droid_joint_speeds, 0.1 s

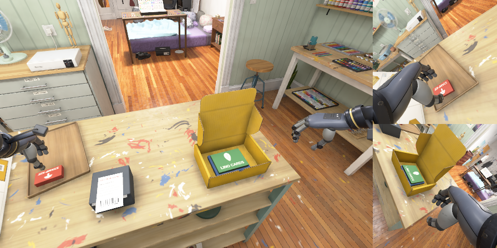R joints 77 78 -81 88 117 -57 -50, 527 -412 148, 3 4 -100, 64 76 6, 40, tips 15 19 124, 21 74 125, 4 75 125, -13 75 122, -28 77 109. L joints 76 86 -86 111 53 -60 63, 496 469 116, 0 -1 -100, -90 -44 0, 52, tips 15 -16 124, 21 -82 125, 4 -84 125, -12 -84 121, -27 -83 110. Torso joints 713. Base. Head -1 42. Camera 134 -1 591, 74 -1 -67, -2 -100 0

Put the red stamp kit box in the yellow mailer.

[0.00, 0.00, 0.00, 0.00, 0.00, 0.00, 0.00, 0.58, 0.000, 0.000, 0.000, 0.000, 0.000, 0.000, 0.000, 0.000, 0.000, 0.000, 0.000, 0.000, 0.000, 0.000, 0.000, -0.17, -0.03, -0.09, -0.24, -0.08, 0.33, -0.02, 0.54, 0.000, 0.000, 0.000, 0.000, 0.000, 0.000, 0.000, 0.011, 0.000, 0.000, 0.000, 0.000, 0.000, 0.000, 0.000, 0.000, 0.000, 0.000, 0.00, 0.00, 0.00]
